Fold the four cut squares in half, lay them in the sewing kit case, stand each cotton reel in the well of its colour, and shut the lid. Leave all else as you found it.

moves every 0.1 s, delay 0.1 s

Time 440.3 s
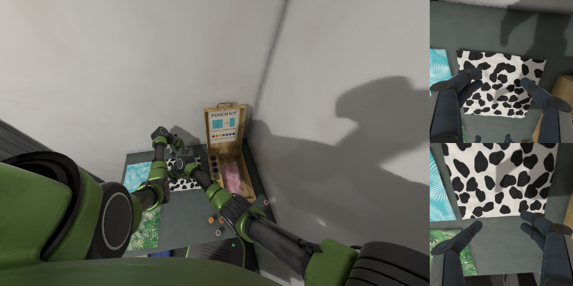C555 R446719333500600500599500515065t500458645i512540647m488541647e519641272 L440719381500600500599500514065t500542645i512459647m488460647e440649294

hold
L501499499
hold
hold
R501501499 L501501499
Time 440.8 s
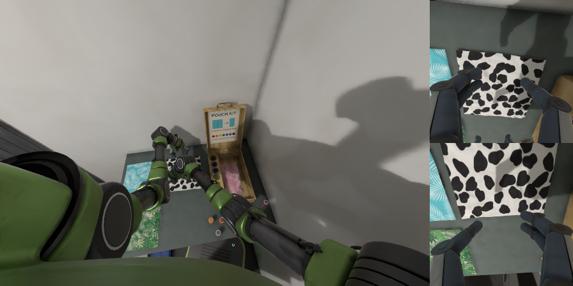C555 R446719333500600500599500515065t500458645i512540647m488541647e519641272 L441719381500600500599500514065t500542645i512459647m488460647e440649295

R501508499e498507502 L501508499e500508501
R501517499e498516502 L501517499e500517501
R501526499e498523502 L501525499e500525501
R501529499e498525503 L501529499e500527501
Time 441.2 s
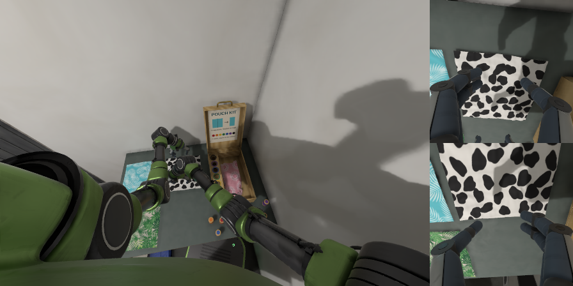C555 R446719333500600500599500515065t500458645i512540647m488541647e519639273 L441719381500600500599500514065t500542645i512459647m488460647e440648295

R501528499e498525502 L500529499e500527502
R501523499e499526501 L500524499e500527501
R500514498e500520500 L500514499e500520500
hold
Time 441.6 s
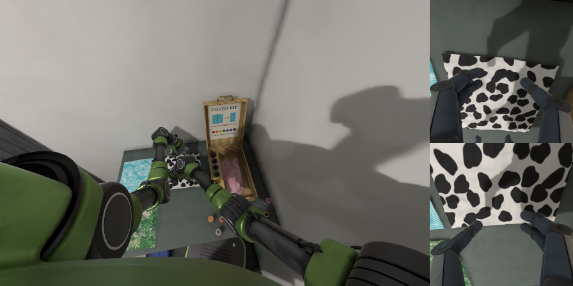C555 R446720333500600500599500515065t500458645i512540647m488541647e519640273 L440720381500600500599500514065t500542645i512459647m488460647e440649295

hold
hold
R501500499
L501499499
hold
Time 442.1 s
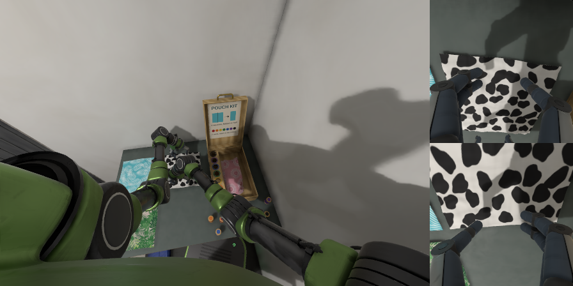C555 R446719333500600500599500515065t500458645i512540647m488541647e519641272 L440719381500600500599500514065t500542645i512459647m488460647e440649295

R501500499 L501500499
R501502499 L501502499
R501505499500500499500 L501505499500500501500
R501509499 L501509499
R501512499500501499500 L501512499
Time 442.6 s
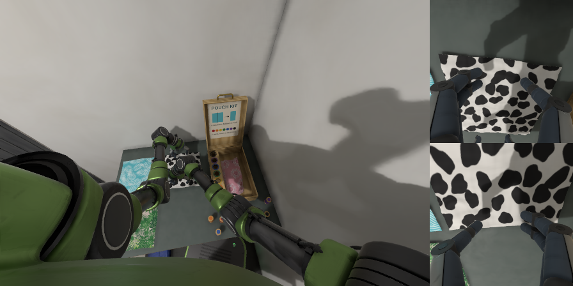C555 R446720333500600500599500515065t500458645i512540647m488541647e519640273 L440719381500600500599500514065t500542645i512459647m488460647e440649295

R501514499 L501513499500499501500
R501513500 L501513498
R501511500500500499500 L501511499
R501508500 L501509498500500501500
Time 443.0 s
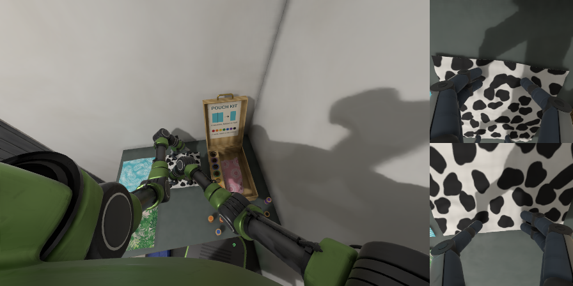C555 R446724333501600500599499514065t500458645i512540647m488541647e517639274 L441724381499600500599501515065t500542645i512459647m488460647e440649296

R501506499 L501506499
R501503499
Lm500499499
L500502499
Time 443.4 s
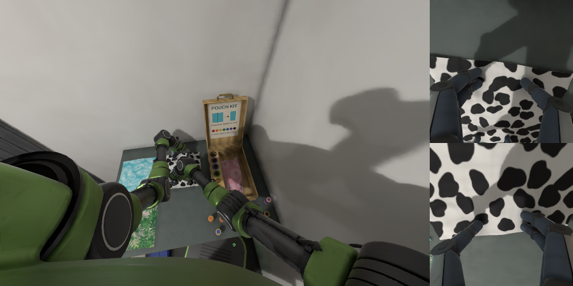C555 R446726333502600500599498514064t500459645i512540647m488541647e516637276 L441726382499600500599501515065t500542645i512459647m488460647e440649297

hold
Rt500499501
hold
Rt500502501i500498500m500497500 Lt500498501i500503500m500503501
Rt500511500i500489500m500489500 Lt500489501i500511500m500511501
Rt500512500i500488500m500488500 Lt500488500i500512500m500512500
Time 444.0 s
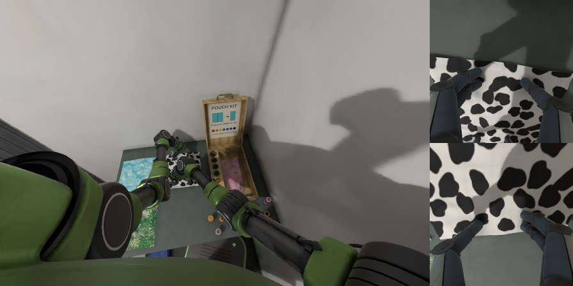C555 R446726334501600500599499514064t500459646i512540647m488540647e516637277 L440726382499600500599501515066t500542645i512459647m488459646e440649297

Rt500501500i500488500m500488500 Lt500499500i500512500m500512500
Rt500497500i500488500m500488500 Lt500502500i500512500m500513500
Ri500488500m500488500 Li500513500m500513500
Rt500512498i500494498m500495498 Lt500496499i500503499m500504499
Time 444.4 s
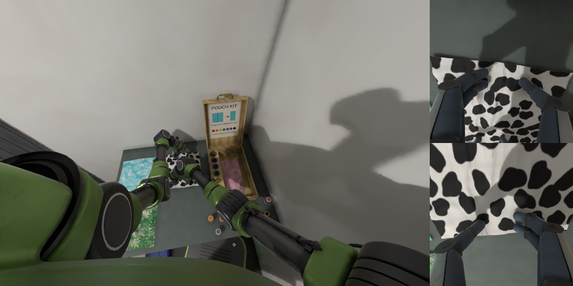C555 R446726334501600500599499514047t500462646i512527647m488526647e516637277 L440726382499600500599501515052t500540646i512471647m488471647e440648297

Rt500526493i500485494m500488495 Lt500481496i500509496m500513496
Rt500537488i500477491m500481492 Lt500468491i500516493m500522492
Rt500531488i500479492m500481492 Lt500465489i500521492m500525491
Rt500491505i500507504m500507504 Lt500474490i500519493m500520493
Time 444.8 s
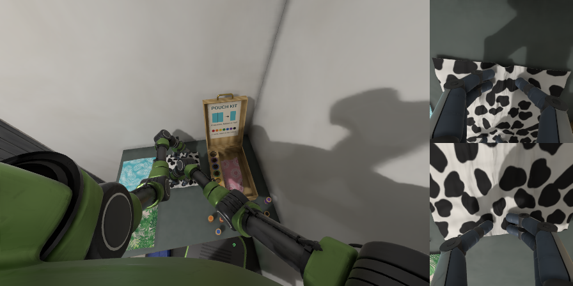C555 R446727333502600500599498514011t500484640i512512642m488512642e516637276 L441727382499600500599501515026t500526643i512484644m488483644e440648297

Rt500486510i500512507m500512507 Lt500485495i500515496m500515496
Rt500495505i500503503m500503503 Lt500492498m500510498
Rt500497503i500505502m500505502 Lt500493499i500508498m500508498
Rt500503499i500497499m500496499 Lt500495500i500506499m500506499
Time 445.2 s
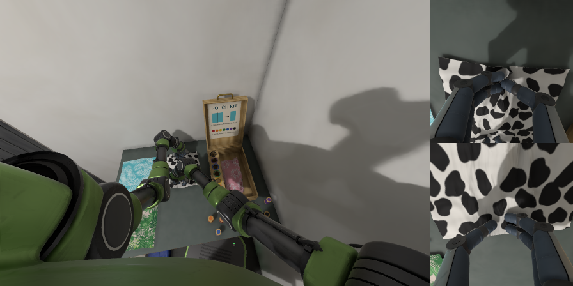C555 R446726333502600500599498514012t500484643i512514645m488514645e516637276 L441727381498600500599502515000t500508638i512497641m488496641e440649296

R501499499t500509497i500492498m500492498 Lt500499501i500503500m500503500
Rt500511496i500490497m500489497 Lt500498501i500504500m500504500
Rt500510496i500491497 Lt500497500i500505499m500506499
Rt500506498i500494498m500494498 Lt500496499i500506498
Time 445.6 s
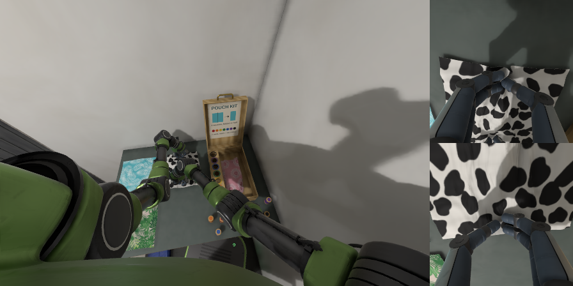C555 R446727333502600500599498514000t500492641i512507644m488507644e516637276 L441727381498600500599502515000t500509640i512497643m488496643e440649296

Rt500505499i500495499m500495499 Lt500495499i500507498m500507498
Rt500489505i500511504m500511504 Li500506498m500506498
Rt500487505i500513504m500513504 Lt500498500i500504499m500504499
Rt500488504 Lt500500501i500502500m500502500
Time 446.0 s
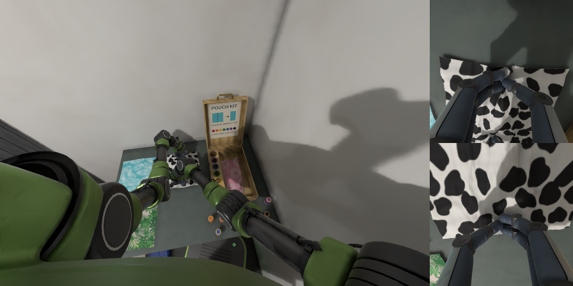C555 R446726333502600500599498514000t500491643i512508645m488508645e516637276 L441727381498600500599502515000t500509642i512498644m488497644e440649296

Rt500493502i500507501m500507501 Lt500501501
Rt500495502m500505501 Lt500501501i500501500m500501500
Rt500495501 Lt500501501
Rt500492501i500503500m500505500 Lt500502501i500500501m500500501
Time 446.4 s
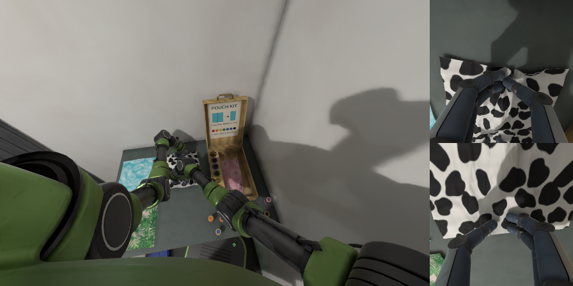C555 R446726334502600500599498514015t500485645i512516646m488516647e516637276 L440727381498600500599502515000t500511643i512498645m488497645e440649297

R502499499t500483501i500510500m500514500 L502498498t500507502i500493502m500493502
R504497500501500501500t500472500i500518500m500525499 L503495497t500519503i500477503m500477503
R504495500t500466498i500521500m500524499 L504494497t500528502i500465502m500467502
R503494500t500472497m500513499 L503493498t500526501m500472501
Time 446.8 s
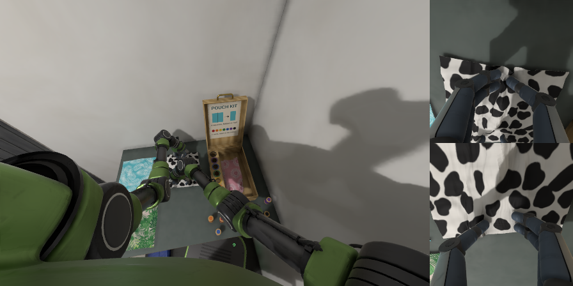C555 R447726334502600500599498514040t500470646i512525646m488529647e516637276 L441726381498600500599502515009t500517645i512491646m488491646e440649296

R501493499t500491499m500504500 L502493498i500478499m500478499
R501494499t500506501 Lt500506500i500490499m500486499
Rt500511502m500499501 L500496499m500494499
hold
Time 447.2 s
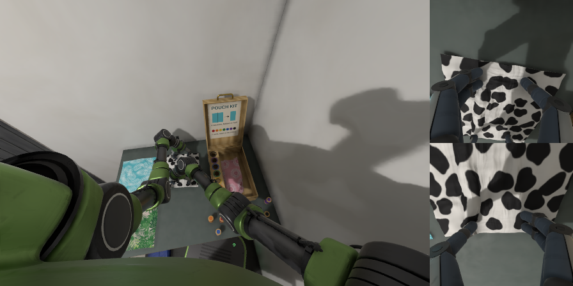C555 R447724334501600501599499514072t500452644i512540646m488542646e518639274 L441724381498600500599502515066t500542646i512460647m488459647e441649295

Rm500499500
Rt500502500
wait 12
R501500499 L501500499
R501502499 L501502499
R501503499 L501503499
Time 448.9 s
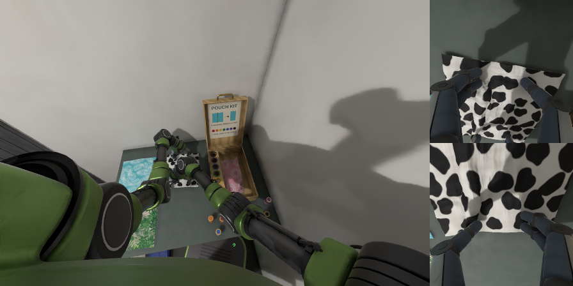C555 R447724334501600501599499514066t500458645i512540646m488541646e518639274 L441724381498600500599502515066t500542646i512459647m488459647e441649295

R501504499 L500504498
R501504498 L500504498m500501500
R501504498 L501504499
R500503499 L501502499
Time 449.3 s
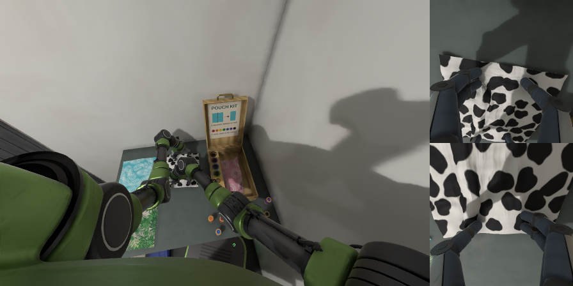C555 R447725334501600501599499514066t500458645i512540646m488541646e518638275 L441726381498600500599502515066t500542646i512459647m488458647e440649295

R500502499 L501502499
R501501499
Lt500500499
L501501499500500500500
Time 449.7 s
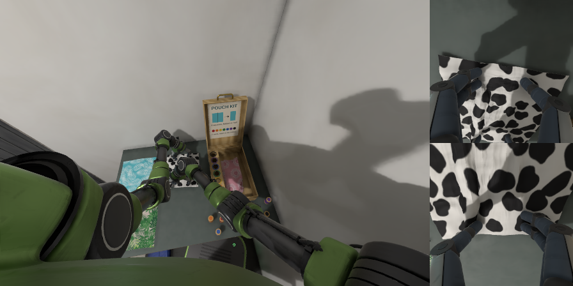C555 R447726334501600501599499514065t500458645i512540646m488541646e517638276 L441726381499600500599501515066t500542646i512459647m488459647e440649296

Lm500501500
Rt500500501 Lt500501500
hold
Rt500505500
hold
Lm500502500
hold
hold
Lt500500501
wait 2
Li500501499
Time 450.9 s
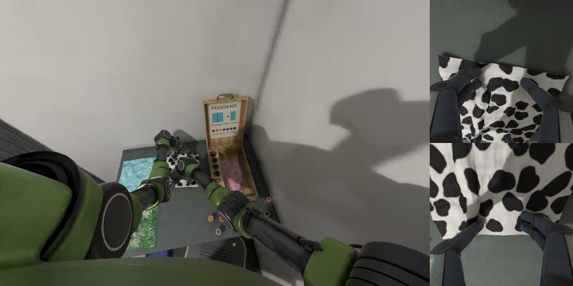C555 R447726334501600501599499514063t500460645i512540646m488541646e517638276 L441726381499600500599501515066t500542646i512459647m488459646e440649296

Lt500501500
Li500500499
Li500499500
Li500499501
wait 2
Rt500507500 Lm500502501
hold
Lt500502500
Rt500505500
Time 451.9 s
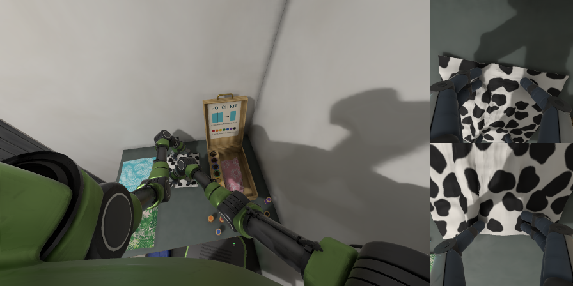C555 R447726334501600501599499514060t500464645i512540646m488541646e517638276 L441726381499600500599501515066t500542646i512459647m488459647e440649296

hold
Lt500501500m500501500
hold
hold
hold
Rt500510500 Lm500501499
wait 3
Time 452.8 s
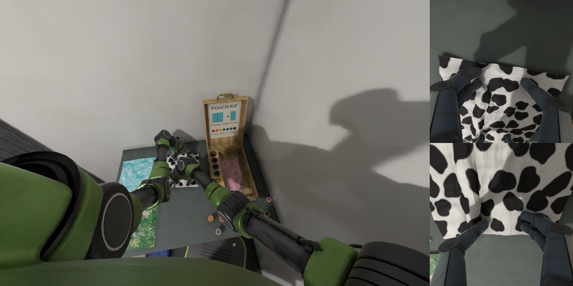C555 R447726334500600501599499514053t500470646i512540646m488541646e517638276 L441726381499600500599501515066t500542645i512459647m488459646e440649296

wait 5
Rt500509499 Lm500501501
L501501499
hold
Rt500505500
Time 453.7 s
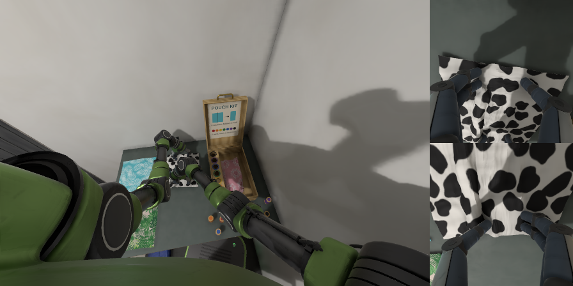C555 R447726334501600501599499514048t500476646i512540646m488541646e517638276 L441726381499600500599501515066t500542645i512459647m488459647e440649296

hold
hold
Lm500501500
Lm500500499
Lm500500499
Lm500499500
Lm500500501
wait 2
Rt500511499
Li500501500
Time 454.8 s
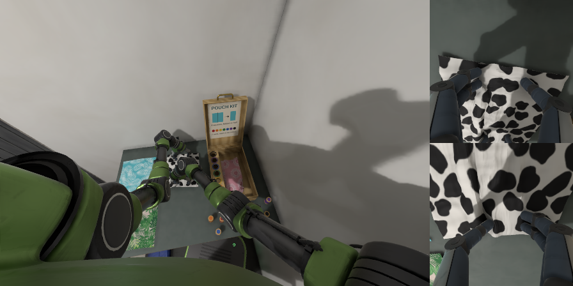C555 R447726334501600501599499514045t500478646i512540646m488541646e517638276 L441726381499600500599501515066t500542645i512459647m488459647e440649296

hold
hold
Rt500503500
hold
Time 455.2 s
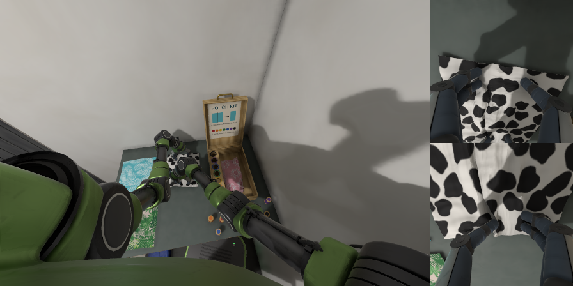C555 R447726334501600501599499514037t500487646i512540646m488541646e517638276 L441726381499600500599501515066t500542645i512459647m488459647e440649296

hold
Lt500502500
hold
Lm500500499
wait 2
R502498498
R501495498
R500493498 Lm500500501
R499493499
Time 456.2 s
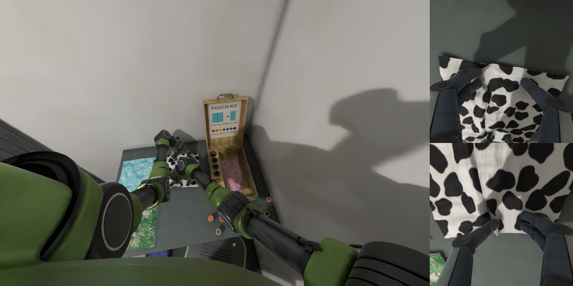C555 R447726334501600501599499514035t500488646i512540646m488541646e517638275 L441726381499600500599501515066t500542645i512459647m488459646e440649296

R500495499
hold
hold
Li500500499
Lt500501501
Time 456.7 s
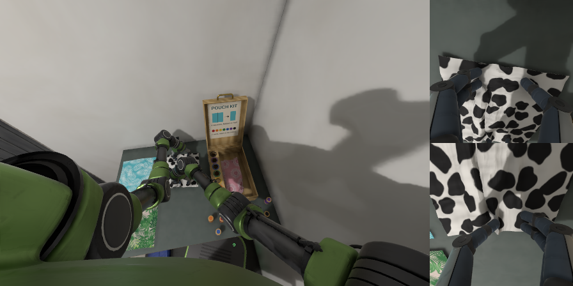C555 R447724334501600501599499514035t500489646i512540646m488541646e518639275 L441726381499600500599501515066t500542645i512459647m488459647e440649296

hold
R500499499t500490500i500486500m500486500
R499499500t500483500 Li500500501
R498499500
R497499500 Lt500502500
R497499499
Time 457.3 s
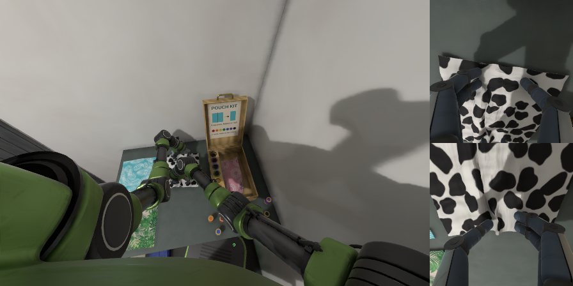C555 R446724334501600501599499514036t500475646i512528646m488529647e517638275 L441726381499600500599501515066t500542646i512459647m488459647e440649296

hold
hold
R501501499
R501503499
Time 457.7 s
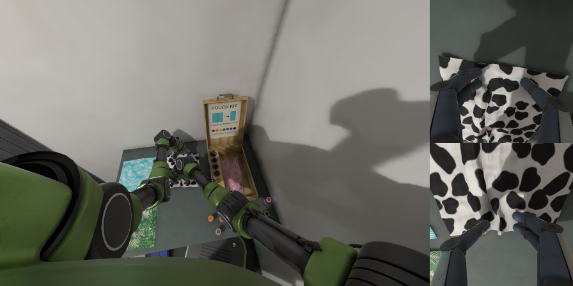C555 R445724334501600501599499514038t500472646i512527646m488527646e516638276 L441726381499600500599501515066t500542646i512459647m488459647e440649296

R501505499
R501506499
R501505499 Lt500502500
R501504499
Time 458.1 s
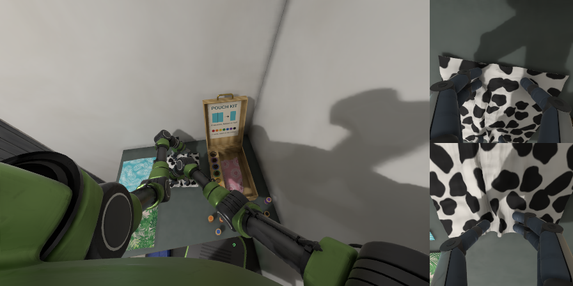C555 R445725334501600501599499514038t500472646i512527646m488527646e516637276 L441726381499600500599501515066t500542646i512459647m488459647e440649296

hold
R501502499 Lm500500499
Lt500502499
hold
hold
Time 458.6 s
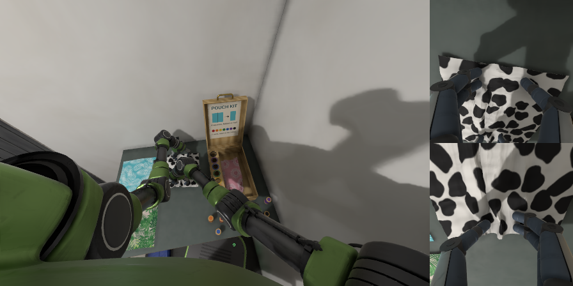C555 R445726334501600501599499514037t500473645i512527646m488527646e515636277 L441726381499600500599501515066t500542645i512459647m488459646e440649296

Lt500501500
Rt500507500i500493500m500492500 Lm500500501
hold
Lt500500501m500501501
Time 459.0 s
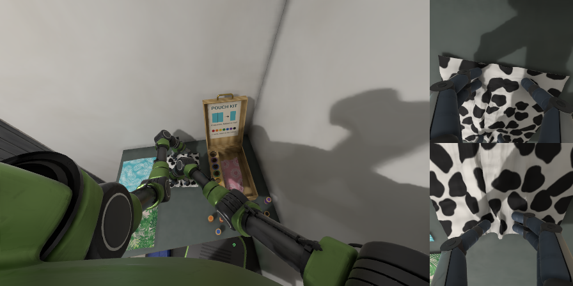C555 R445726334501600501599499515033t500474646i512524646m488524647e515636277 L441726381499600500599501515067t500543645i512459647m488459646e440649296

hold
hold
Lt500499500
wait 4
Rt500509500i500493500m500494500
hold
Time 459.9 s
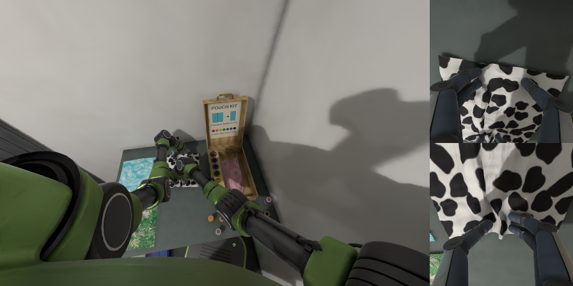C555 R445726334500600501599499514026t500477646i512520646m488519646e515636277 L441726381499600500599501515067t500543645i512459647m488459647e440649296

Lt500499501
Rm500497500 Lm500501500
Lt500498500i500500499
hold
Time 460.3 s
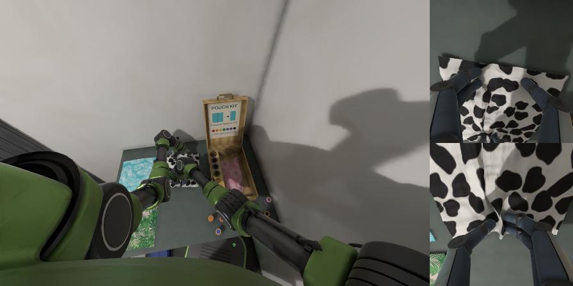C555 R445726334500600501599500514014t500482646i512513646m488513647e515636277 L441726381499600500599501515066t500542646i512459646m488459647e440649296

hold
hold
hold
Lt500493500i500506501m500507500
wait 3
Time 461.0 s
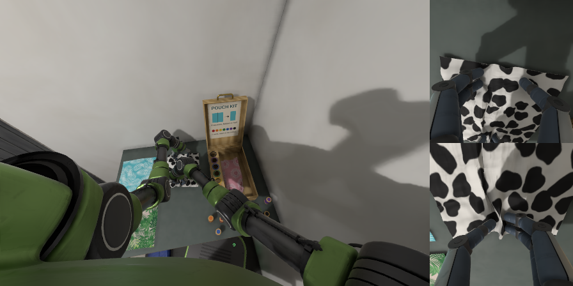C555 R445726334500600501599500514014t500482646i512513646m488513647e515636277 L441726381499600500599501515060t500539646i512463647m488462647e440649296

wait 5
Lt500493500i500507500m500508500
hold
hold
hold
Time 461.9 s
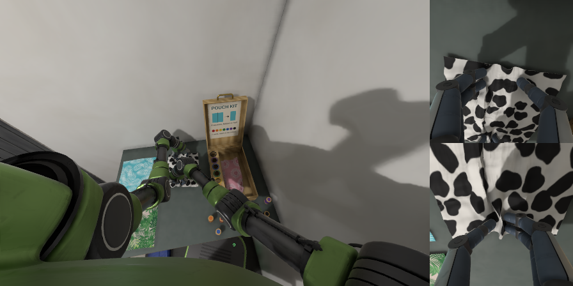C555 R445726334500600501599500514014t500482646i512513646m488513647e515636277 L441726381499600500599501515050t500535646i512468647m488467647e440649296

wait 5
Lt500488500i500510500m500511500
hold
hold
Lm500505499
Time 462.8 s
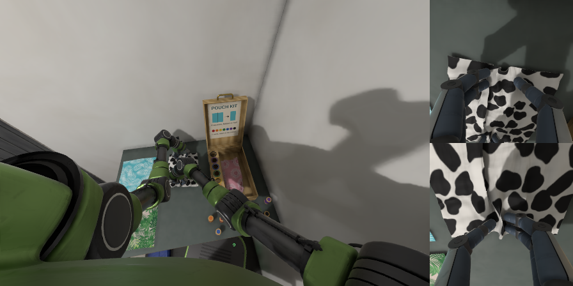C555 R445726334500600501599500514014t500482646i512513646m488513647e515636277 L441726381499600500599501515041t500530646i512473647m488472647e440649296

hold
hold
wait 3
Lt500490499i500507499m500508500
hold
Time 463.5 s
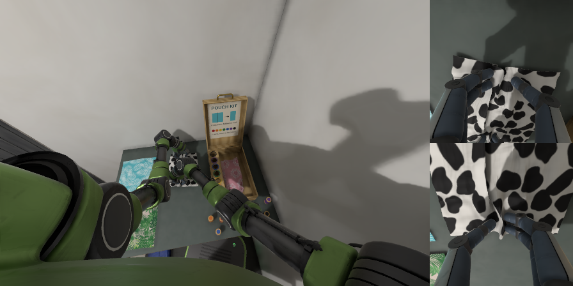C555 R445726334500600501599500514014t500482646i512513646m488513647e515636277 L441726381499600500599501515030t500525646i512479647m488478647e440649296

hold
hold
Li500501500
hold
hold
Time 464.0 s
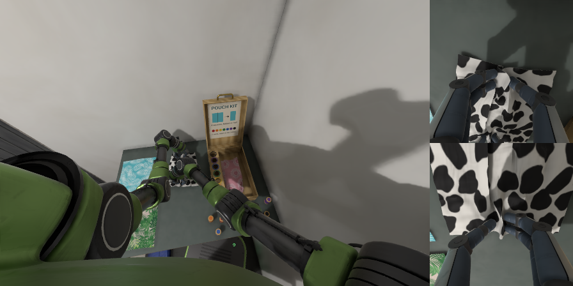C555 R445726334500600501599500514014t500482646i512513646m488513647e515636277 L441726381499600500599501515017t500518646i512485646m488484647e440649296

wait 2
Lt500493500i500505501m500506500
hold
Li500504500
Lt500495499
hold
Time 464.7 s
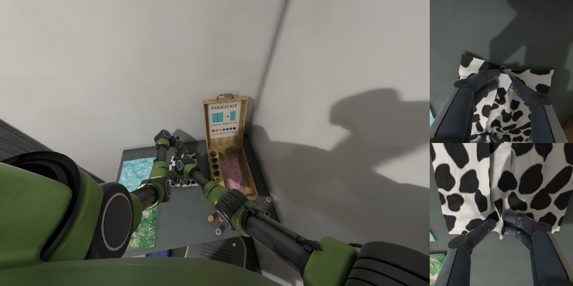C555 R445726334500600501599500514013t500482646i512513646m488513647e515636277 L442726382499600500599501515009t500515647i512490647m488489647e440649296

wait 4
Rt500508499i500495500m500495500
hold
hold
hold
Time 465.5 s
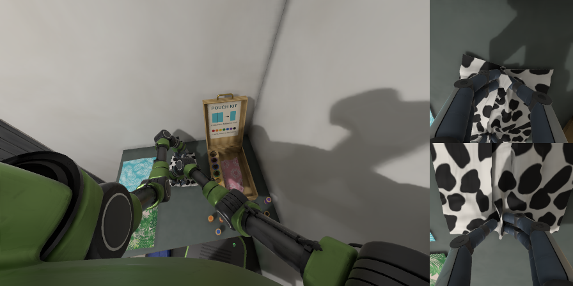C555 R445726334500600501599500514009t500485646i512511646m488511647e515636277 L441726381499600500599501515007t500514646i512490647m488489647e440649296

hold
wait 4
Lt500492498i500506497m500506497
hold
hold
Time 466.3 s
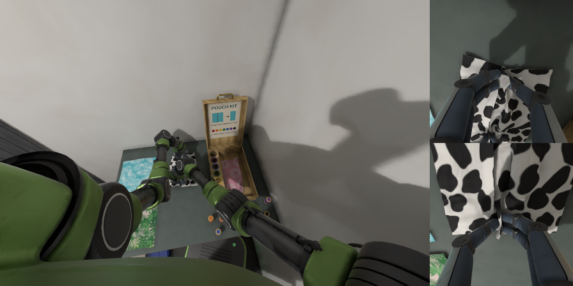C555 R445726334501600501599499514003t500488646i512508646m488508647e515636277 L441726381499600500599501515002t500511646i512492645m488491646e440649296

Lm500503499
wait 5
Rt500506498i500496498m500496498
hold
hold
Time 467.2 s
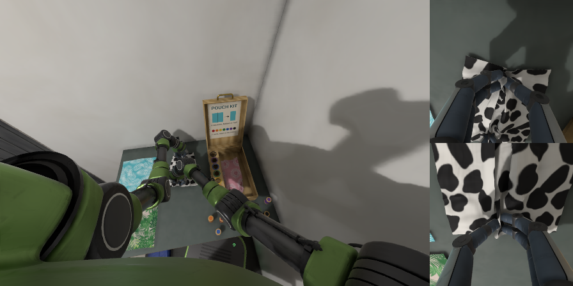C555 R445726334501600501599499514000t500490645i512507645m488506646e515636277 L441726381499600500599501515000t500509645i512494645m488494645e440649296

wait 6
R502500498 L500500498
R502499498 L500499498
R502496498 L500496498
R502493499 L500493498
R501490499 L501490498
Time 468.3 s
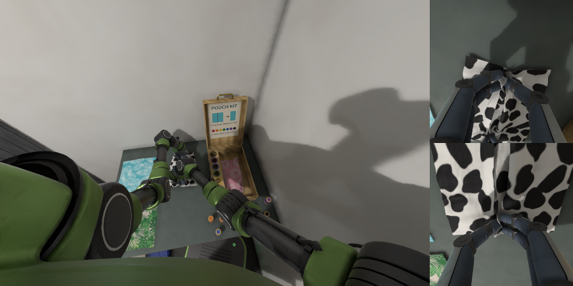C555 R445726334501600501599499514000t500491645i512506645m488506645e516637276 L441726381499600500599501515000t500509645i512494645m488494645e440649296

R501488499500500501500 L501488498500500499500
R500487499 L501487498
R500487500 L501486499
R500487500 L501486499
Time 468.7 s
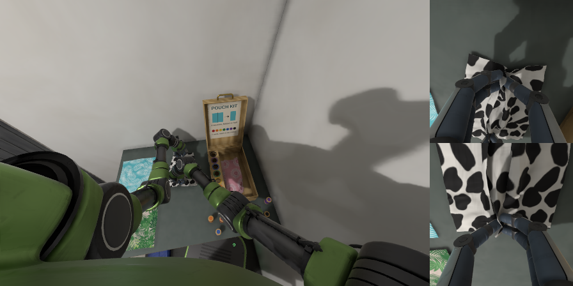C555 R445723334500600501599499514000t500492645i512506645m488506645e517638275 L441723381499600500599501515000t500509645i512494645m488494645e440649295

R500487500 L501487499
R501488499 L501489499
R501490499 L501491498
L501494499
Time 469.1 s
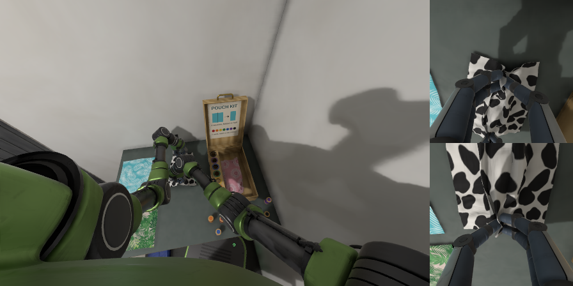C555 R445719334500600500599500514000t500492645i512506645m488506645e518639274 L442719381500600500599500515000t500509645i512494645m488494645e441650294

hold
hold
hold
R501497498500500501500 L501496499
R501493498500500502500 L501493498
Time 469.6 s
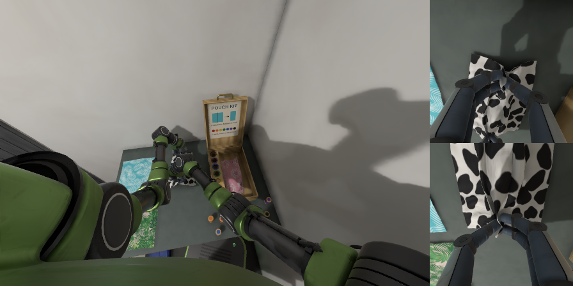C555 R445717334500600500599500514000t500492645i512506645m488506645e518639274 L442717381500600500599500515000t500509645i512494645m488494645e441650294

R502487497499500503500 L501487498
R503482497499500504500 L502482497
R505477496499500505500 L503476496
R506473495499499505500 L504473495
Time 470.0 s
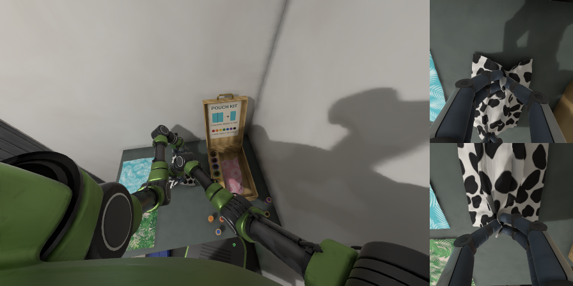C555 R446714334498600500599502514000t500492645i512506645m488506645e520641272 L442714380500600500599500515000t500509645i512494645m488494645e441650293

R509472493499500504500 L505472494
R511472493500500504500 L507472493
R515475490 L510474491
R517477489 L514476489
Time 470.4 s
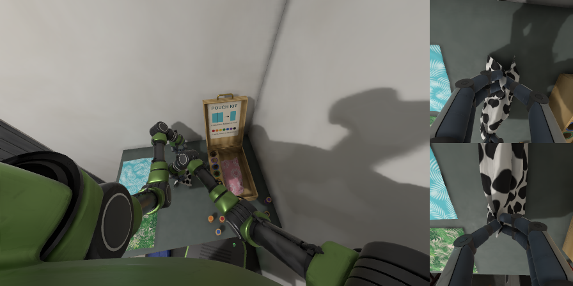C555 R448705332492600499599508514000t500492645i512506645m488506645e525645269 L443706379500600500599500515000t500509645i512494645m488494645e441651291

R520480487 L517480488
R522482486 L520482488
R524485486 L522484488
R525486487 L524486487
